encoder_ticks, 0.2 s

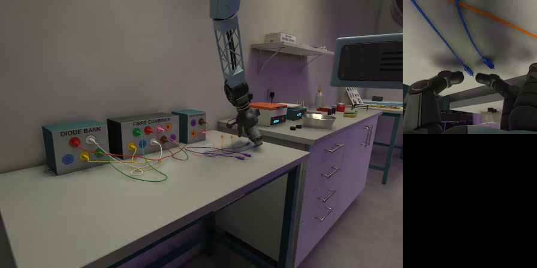R joints -8 68 -35 105 -158 -22 -173, 582 -313 24, -20 -37 -91, 79 -61 7, 23, tips 0 -24 158, 30 125 157, 0 22 160, -30 124 158. Torso joints 709. Camera 68 702 330, 62 -74 -24, -76 -65 2
1962,2824,1655,3241,255,1800,84,23,0,-24,158,30,125,157,0,22,160,-30,124,158,709

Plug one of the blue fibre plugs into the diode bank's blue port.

1969,2830,1659,3239,257,1808,82,23,0,-25,158,30,124,158,0,22,160,-30,125,157,709
